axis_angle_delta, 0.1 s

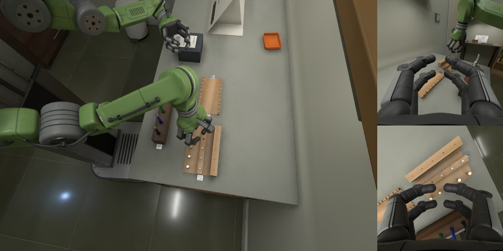R 551 -94 124, 18 -15 -97, -62 -79 1, 12, tips 18 -14 131, 18 14 131, -18 14 131, -18 -14 131. L 477 251 190, 50 -87 0, -87 -50 0, 18, tips 18 17 147, 18 -17 147, -18 -17 147, -18 17 146. Base. Camera 561 -296 716, -7 37 -93, 100 6 -5

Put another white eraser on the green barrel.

right position: 2.3 -2.7 -3.3; rotation: -0.57 -0.82 0.00 4.0; gripper: 1.2; thumb: 0.0 0.1 0.0; index: 0.0 -0.1 0.0; middle: 0.0 0.0 0.0; ring: 0.0 -0.1 0.0
left position: 0.0 0.0 0.0; gripper: 1.7; thumb: 0.0 0.0 0.0; index: 0.0 0.0 0.0; middle: 0.0 0.0 0.0; ring: 0.0 0.0 0.0
base: 0.0 0.0 0.0
